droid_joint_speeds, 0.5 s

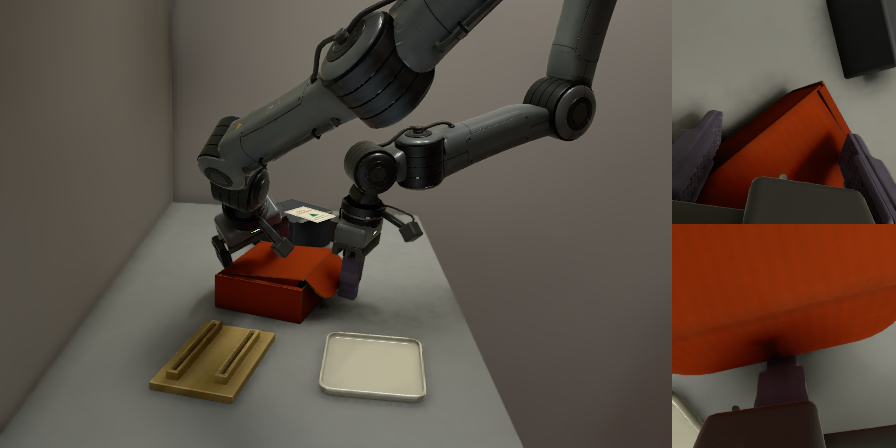R joints 2 1 -46 80 12 -77 36, 351 10 33, 10 -1 -99, -5 -100 0, 0. L joints 38 13 -61 48 -42 -2 54, 526 -11 63, 16 -65 -74, -66 -63 41, 94. Torso joints 624. Base. Camera 71 1015 475, 28 -91 -30, -95 -31 6

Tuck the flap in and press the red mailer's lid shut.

[0.06, -0.01, 0.04, 0.10, -0.01, -0.15, -0.03, 1.00, 0.08, -0.08, 0.05, -0.30, -0.17, 0.32, 0.01, 0.00, 0.000, 0.000, 0.000, 0.000]
